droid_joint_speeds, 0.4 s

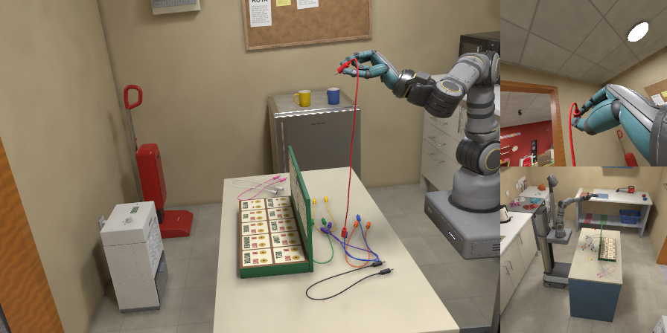R joints -16 5 34 93 62 -81 -25, 497 212 589, 100 3 -3, 4 -73 68, 2, tips 14 30 104, 13 51 105, 6 38 53. Torso joints 542. Base. Camera 710 1171 756, 2 -93 -37, -100 1 -9

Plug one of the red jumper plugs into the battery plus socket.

[0.01, -0.02, -0.01, 0.02, 0.01, 0.02, 0.01, 1.00, -0.003, 0.002, 0.000, 0.000, 0.000, 0.000, 0.000, 0.000, 0.000, 0.000, 0.000, 0.000, 0.000]
